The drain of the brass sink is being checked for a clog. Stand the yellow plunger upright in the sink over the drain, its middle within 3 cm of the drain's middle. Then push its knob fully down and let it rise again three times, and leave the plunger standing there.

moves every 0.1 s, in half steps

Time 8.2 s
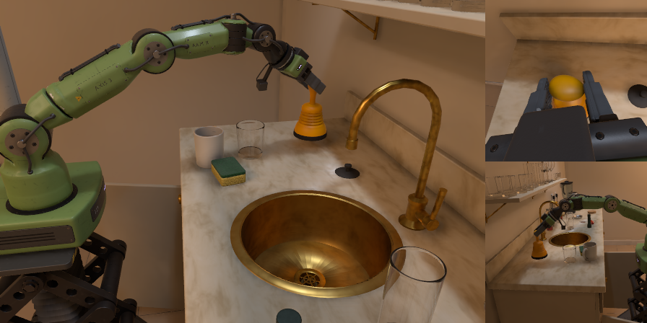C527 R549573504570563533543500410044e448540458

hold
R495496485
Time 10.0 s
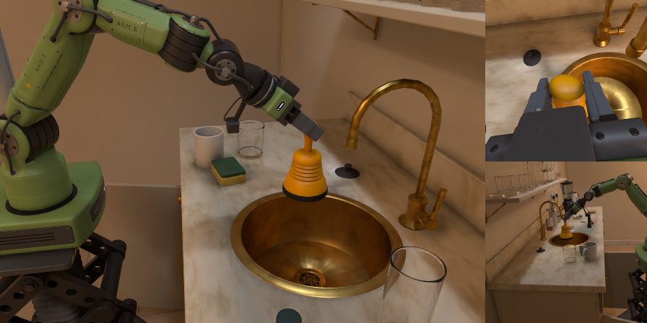C527 R534573420575563521527500404044e431514420

R481510389500508500500
R485528396500508500500
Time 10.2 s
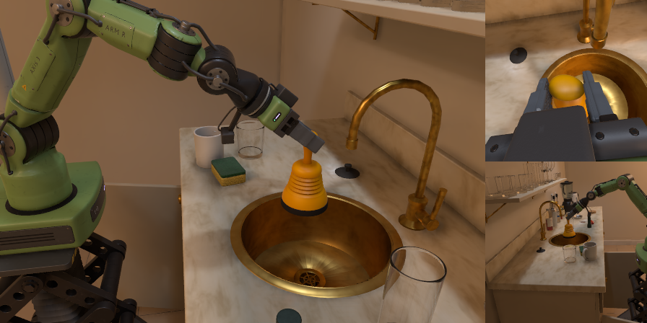C527 R532575408575563519525500403044e431515415

R494554412
R505578439
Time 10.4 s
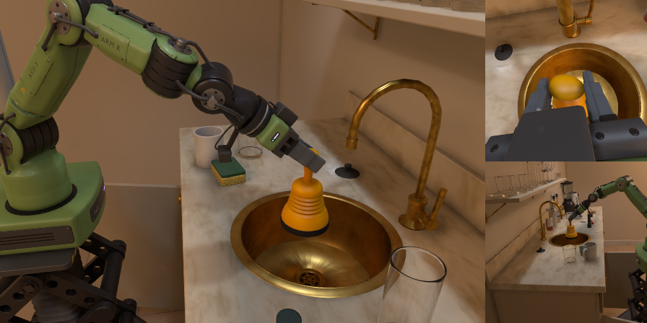C527 R532582400575563519524500403044e433518410

R513598471
R517604494
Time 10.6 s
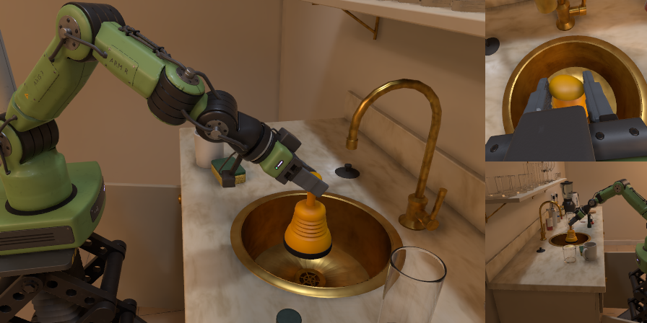C527 R534593398575563519524500403044e437523407

R513600504
R509588503
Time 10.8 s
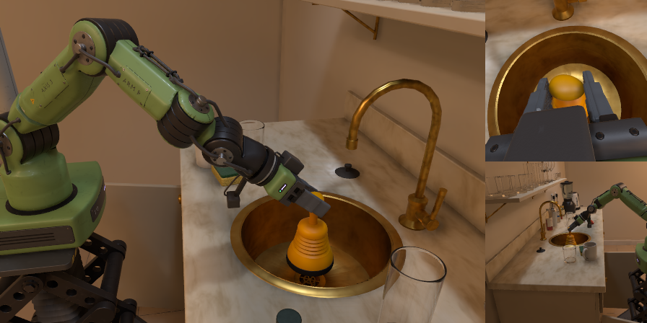C527 R535601398575563519524500403044e442529405

R503572503
R500554503
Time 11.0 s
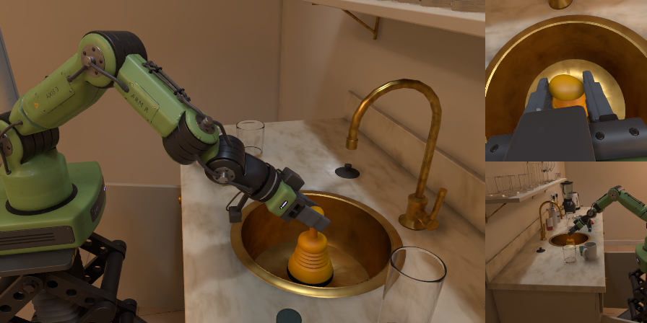C527 R536610398575563518524500403044e445533404

R499536501
R497522500500500500517
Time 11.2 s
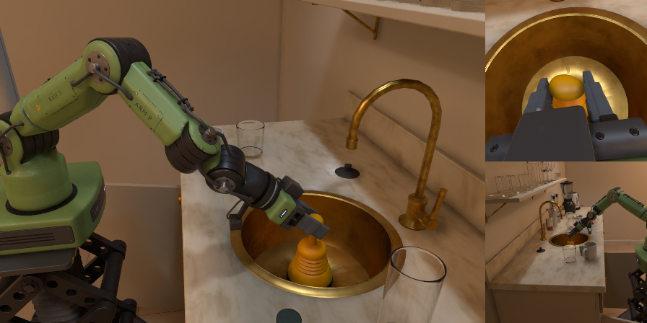C527 R536614398575563518524500403044e446536404

R497508500
hold
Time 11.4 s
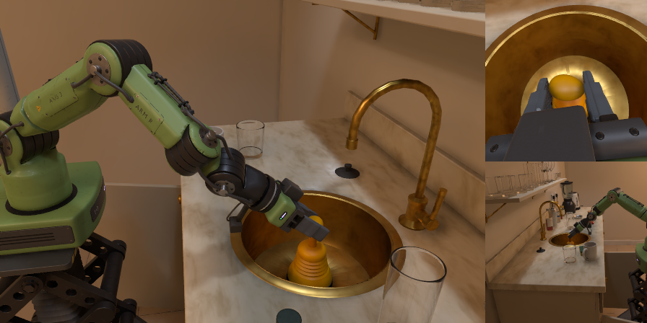C527 R536615398576563518524500403044e447537404

hold
hold
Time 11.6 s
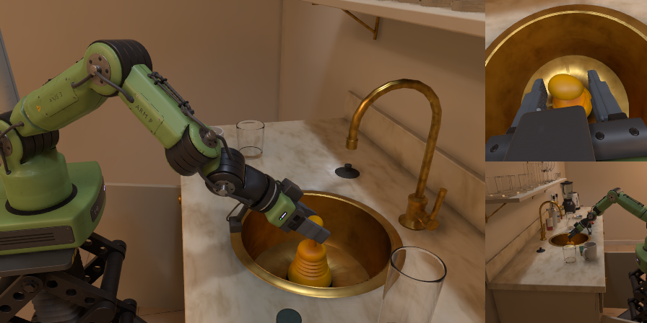C527 R536615398575563518523500403061e447537404

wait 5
R499498501
R500498503
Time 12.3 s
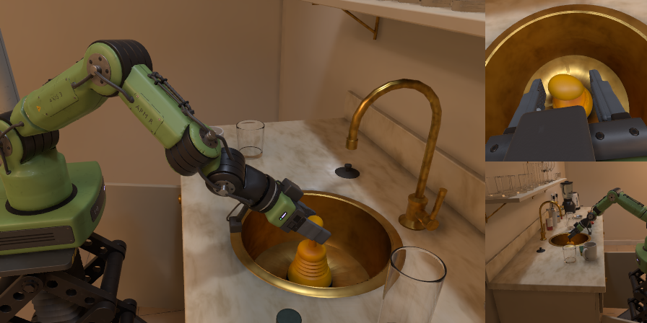C527 R536615398575563518523500403061e447537404

hold
hold
hold
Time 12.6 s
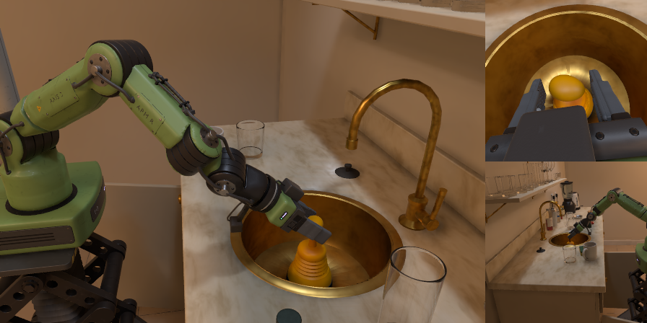C527 R536615399575563518524500403061e447537404

R497482503496500513500
R499468504492500526500
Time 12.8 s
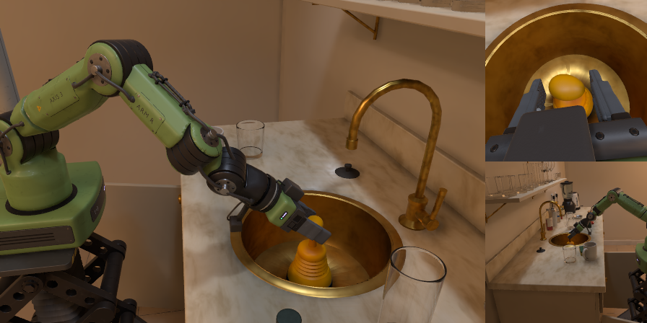C527 R536614399573566518524500403061e447536405

R502456504491500533500
R500462503491502533460
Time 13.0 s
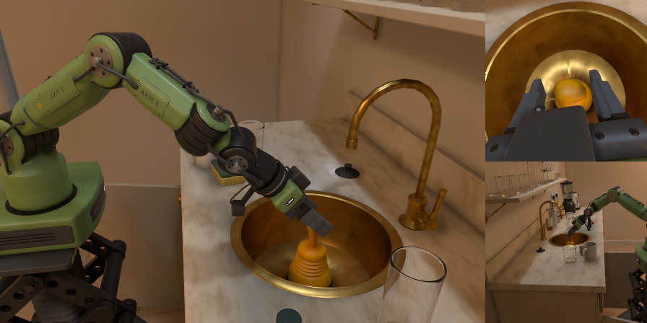C527 R536610399565574516524500403061e446534407

R499472501491502533460
R494484500493500531460
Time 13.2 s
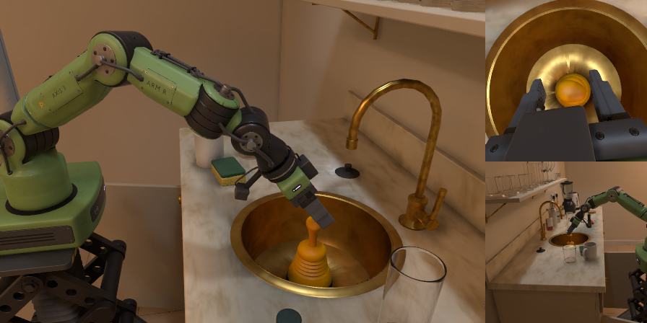C527 R536607399559580514523500403061e447535409

R494492500495500520500
hold
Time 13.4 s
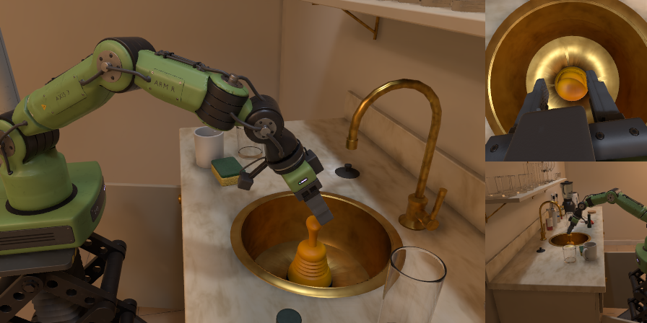C527 R536606399549586511523500403046e448537409

R497498500500500500473
R497498500500500500469
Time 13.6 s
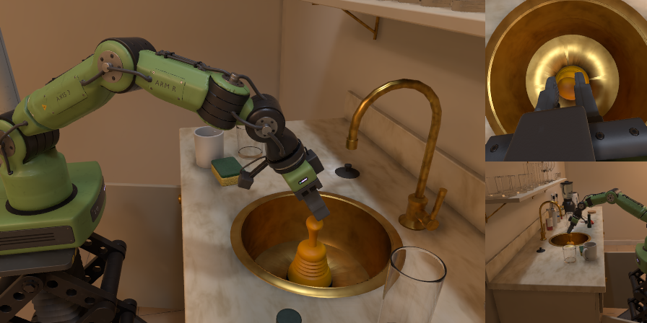C527 R536606400549587511523500403024e448537409

hold
hold
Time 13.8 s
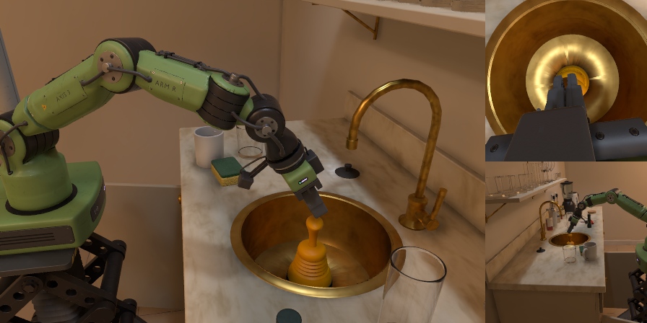C527 R536606399549587511523500403006e449537409

hold
R497498500
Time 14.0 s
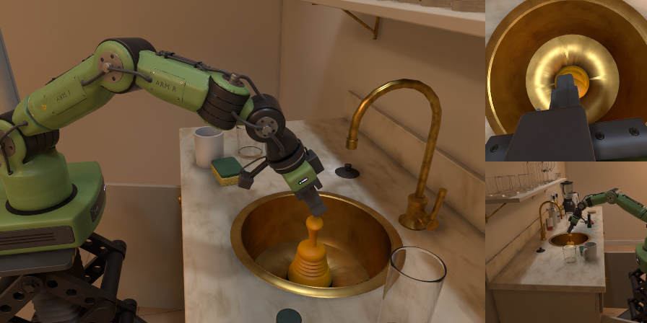C527 R536606400549587511523500403000e449537409

R497510500
R497524500
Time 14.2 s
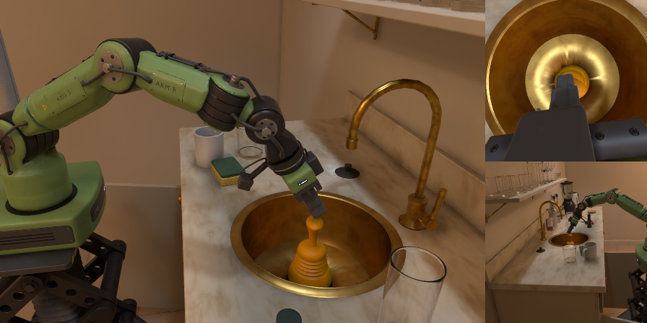C527 R536607400549587511523500403000e449537409

R497538500
R499544499
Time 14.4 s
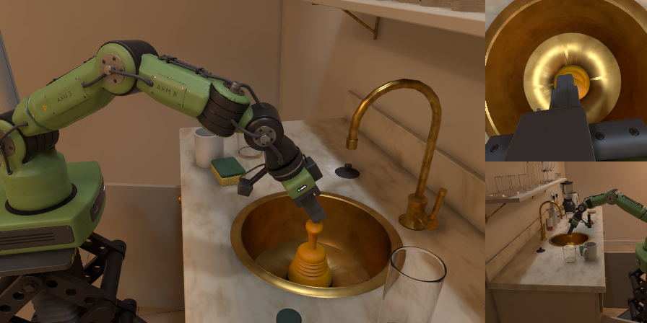C527 R536611400549586511523499403000e449538409

R499548499
R499546499
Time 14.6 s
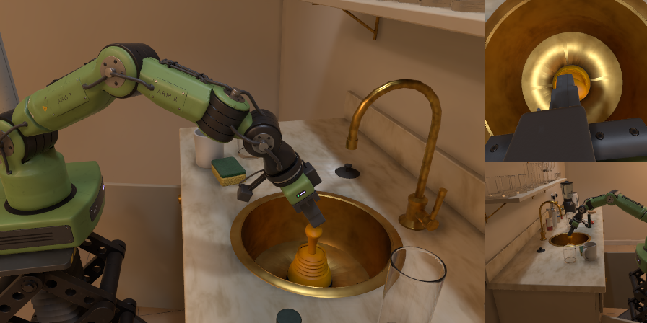C527 R536613400550586511523499403000e450539409

R499544499
R499540499
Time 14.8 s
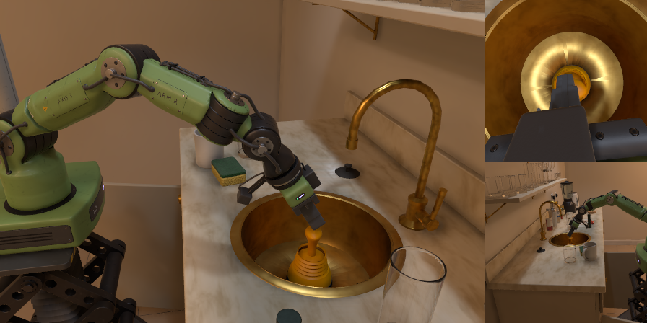C527 R536614400551586511523499403000e450540409

R499536499
R499536499
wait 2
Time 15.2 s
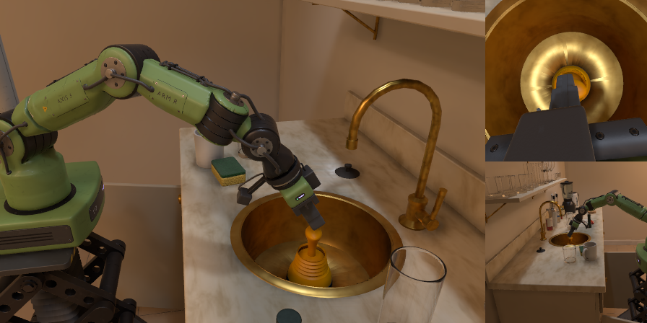C527 R536614400551585511523499403000e450540409

R499516499
R499494499
